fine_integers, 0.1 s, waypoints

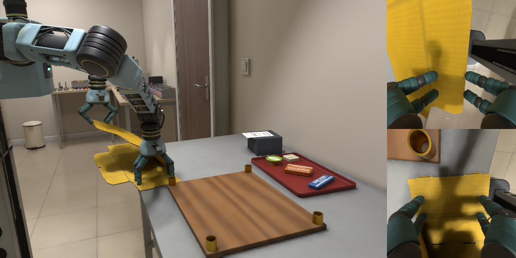R 415 -213 16, 0 0 -100, -100 -5 0, 98, tips 19 -57 131, 19 57 131, -19 57 131, -19 -58 131. L 259 15 167, -8 -2 -100, -99 -11 8, 40, tips 19 28 112, 19 -29 113, -19 -30 114, -19 28 113. Base. Camera 236 -1130 401, 32 92 -24, 94 -34 -4
41501,-21251,1554,-22790,21620,-54,9776,1884,-5692,13145,1857,5704,13111,-1857,5725,13085,-1857,-5787,13103,25939,1474,16692,22893,-20521,-789,4033,1858,2799,11221,1857,-2854,11273,-1857,-3011,11404,-1857,2849,11267,0,0,0

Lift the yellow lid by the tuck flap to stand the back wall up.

41394,-21362,612,-22765,21668,34,9850,1886,-5628,13179,1857,5757,13136,-1857,5683,13106,-1857,-5878,13123,29999,1882,20198,22583,-20935,-913,4029,1858,2848,11194,1857,-2877,11259,-1857,-2850,11336,-1857,2858,11213,47,25,-5
